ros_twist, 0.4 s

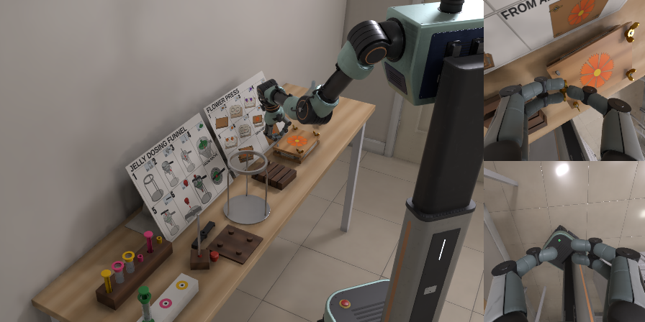R 272 -390 107, 1 2 -100, -76 -64 -2, 19, tips 0 -18 129, 12 17 130, -12 18 131. L 535 298 94, 6 -26 -96, 21 -94 27, 3, tips 0 12 130, 12 -8 131, -12 -8 131. Base. Camera -1192 1030 1229, 79 -26 -56, -31 -95 1

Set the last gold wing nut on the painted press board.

right_twist: {linear: {x: 0.000, y: 0.000, z: 0.000}, angular: {x: 0.00, y: 0.00, z: 0.00}}
right_gripper: {position: 0.019}
right_thumb: {thumb_x: 0.000, thumb_y: 0.000, thumb_z: 0.000}
right_index: {index_x: 0.000, index_y: 0.000, index_z: 0.000}
right_middle: {middle_x: 0.000, middle_y: 0.000, middle_z: 0.000}
left_twist: {linear: {x: 0.012, y: 0.003, z: -0.048}, angular: {x: 0.00, y: 0.00, z: 0.00}}
left_gripper: {position: 0.000}
left_thumb: {thumb_x: 0.000, thumb_y: 0.000, thumb_z: 0.000}
left_index: {index_x: 0.000, index_y: 0.000, index_z: 0.000}
left_middle: {middle_x: 0.000, middle_y: 0.000, middle_z: 0.000}
cmd_vel: {linear: {x: 0.000, y: 0.000}, angular: {z: 0.000}}
